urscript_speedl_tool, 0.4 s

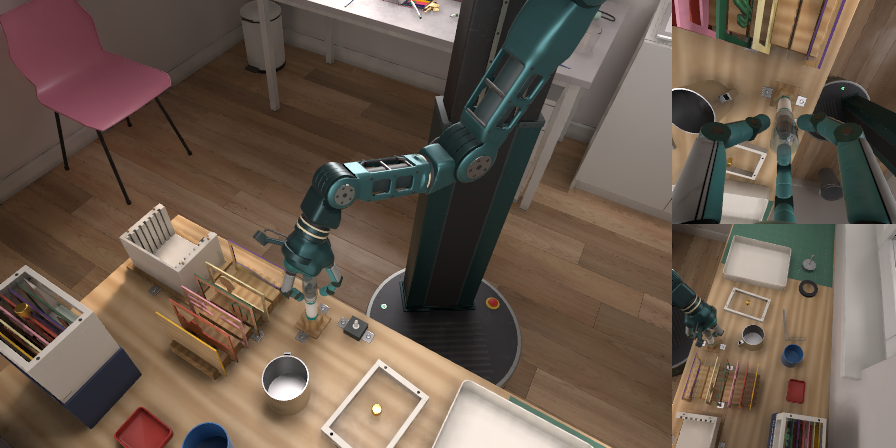R -54 812 537, 0 100 -1, 73 0 68, 38, tips 0 -28 153, 23 13 153, -23 13 152. Base. Camera 959, 0 76 65, 100 0 0

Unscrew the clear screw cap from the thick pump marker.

speedl(in_tool([0.000, -0.001, 0.000, 0.00, 0.00, -0.04]), a=5)
rq_move(211)
set_thumb([0.000, 0.016, 0.000])
set_index([-0.014, -0.009, -0.002])
set_middle([0.011, -0.005, 0.000])
set_base([0.000, 0.000, 0.000])
